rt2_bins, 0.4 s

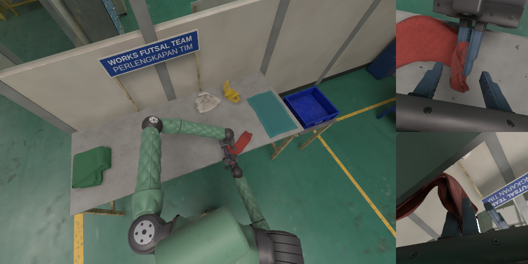R 683 -52 860, 90 43 3, -41 83 37, 4. L 686 -54 892, 0 -1 -100, -40 92 -1, 59. Base. Camera 151 -10 2160, 45 14 -88, 12 -99 -9

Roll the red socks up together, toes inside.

0 128 128 128 128 128 128 255 129 129 145 131 129 132 117 128 128 128
